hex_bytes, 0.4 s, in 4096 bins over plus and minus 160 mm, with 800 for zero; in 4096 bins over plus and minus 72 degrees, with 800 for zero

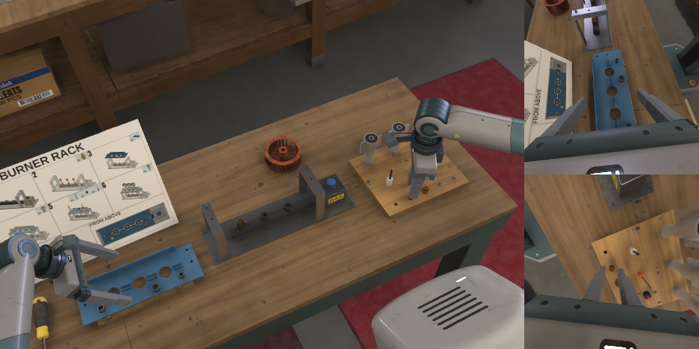R 322 1099 803, 0 100 0, 10 0 99, 31. L -404 1081 563, 51 83 22, 40 0 -92, 120. Base. Camera 1162, -5 78 62, 100 6 0

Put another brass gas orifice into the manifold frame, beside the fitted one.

7FB803902800800800C2C800800800800800800100800800800
